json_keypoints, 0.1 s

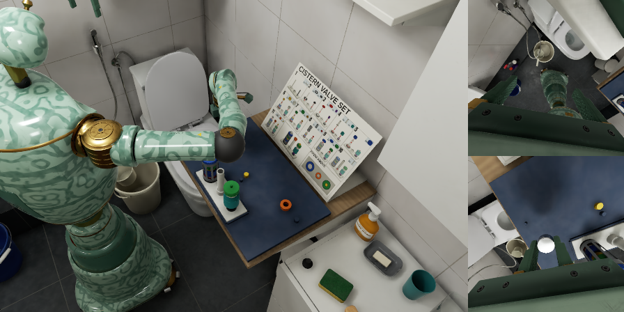R 443 -355 131, 1 -1 -100, -65 -76 0, 31. L 478 246 392, 0 0 -100, 0 -100 0, 110. Base. Camera -319 -826 1115, 53 30 -79, 50 -87 1
{"right": {"points": [442.0, -354.5, 251.0, 459.8, -336.0, 131.0, 427.0, -374.8, 130.9]}, "left": {"points": [477.6, 246.1, 511.8, 477.9, 180.8, 392.0, 477.8, 310.8, 391.7]}, "base": [0.0, 0.0, 0.000]}

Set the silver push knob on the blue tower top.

{"right": {"points": [393.4, -365.4, 277.5, 408.4, -348.6, 157.4, 378.8, -383.8, 157.6]}, "left": {"points": [477.4, 245.9, 511.9, 477.8, 180.7, 392.0, 477.7, 310.7, 391.8]}}
